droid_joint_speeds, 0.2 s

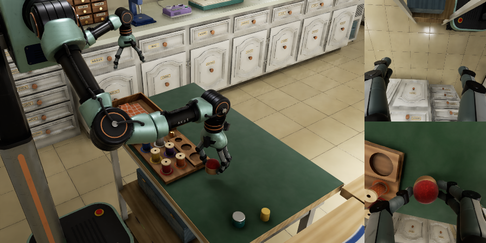R joints 0 46 91 46 -90 70, 416 -488 72, 0 0 -100, 34 -94 0, 42, tips 0 -30 145, 12 29 146, -12 29 147. L joints 18 17 91 17 -109 0, 505 337 115, 0 1 -100, -100 0 0, 126, tips 0 75 145, 12 -74 147, -12 -74 146. Torso joints 824. Base. Camera -117 -1169 827, 44 71 -56, 84 -54 -2

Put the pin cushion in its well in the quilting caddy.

[0.02, -0.20, 0.28, -0.19, -0.22, 0.19, 0.78, 0.000, 0.000, 0.000, 0.000, 0.000, 0.000, 0.000, 0.000, 0.000, 0.00, 0.00, 0.00, 0.00, 0.00, 0.00, 0.00, 0.000, 0.000, 0.000, 0.000, 0.000, 0.000, 0.000, 0.000, 0.000, 0.000, 0.000, 0.000, 0.00]
